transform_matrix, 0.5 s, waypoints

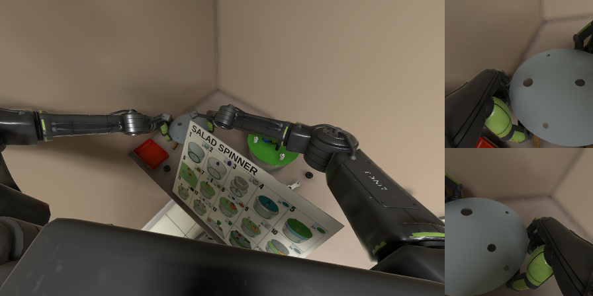R 553 151 41, -5 30 -95, 97 23 2, 29, tips 16 16 107, 16 77 108, 6 44 74, -10 40 66, -21 40 59. L 518 297 41, 9 -28 -96, -98 -22 -3, 29, tips 16 -17 107, 16 -77 108, 6 -44 74, -10 -40 66, -22 -39 60. Base. Head 9 56. Camera 94 14 603, 55 8 -83, 15 -99 0
right matrix: -0.222 0.974 -0.053 0.553 0.927 0.228 0.297 0.151 0.301 0.017 -0.953 0.041; gripper: 0.029; thumb: 0.016 0.016 0.107; index: 0.016 0.077 0.108; middle: 0.006 0.044 0.074; ring: -0.010 0.040 0.066; little: -0.021 0.040 0.059
left matrix: 0.202 -0.975 0.090 0.518 -0.934 -0.220 -0.280 0.297 0.293 -0.027 -0.956 0.041; gripper: 0.029; thumb: 0.016 -0.017 0.107; index: 0.016 -0.077 0.108; middle: 0.006 -0.044 0.074; ring: -0.010 -0.040 0.066; little: -0.022 -0.039 0.060
base: 0.000 0.000 0.000
head: 0.150 0.978

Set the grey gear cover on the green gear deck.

right matrix: -0.052 0.999 0.001 0.570 0.953 0.050 0.300 0.099 0.300 0.016 -0.954 0.107; thumb: 0.016 0.017 0.106; index: 0.016 0.078 0.108
left matrix: 0.030 -0.999 0.040 0.560 -0.955 -0.041 -0.295 0.246 0.296 -0.029 -0.955 0.108; index: 0.016 -0.078 0.108; middle: 0.007 -0.044 0.074; little: -0.021 -0.039 0.059
